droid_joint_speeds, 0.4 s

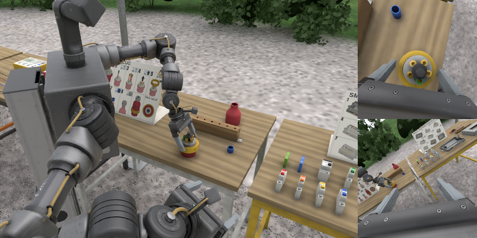R joints 111 127 -79 121 -60 38 -91, 294 -546 1182, 76 49 -42, 42 -87 -25, 100. L joints 93 12 -110 120 -57 -28 -37, 452 12 925, 28 -32 -91, -75 -67 0, 106. Torso joints 772. Base. Camera 67 -942 1684, 29 80 -53, 94 -34 0

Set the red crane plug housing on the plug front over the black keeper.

[0.23, -0.28, -0.57, 0.35, 0.30, -0.14, 0.04, 0.09, 0.28, 0.07, 0.15, -0.03, -0.10, 0.31, 0.11, 0.07, -0.002, 0.000, 0.000, 0.000]
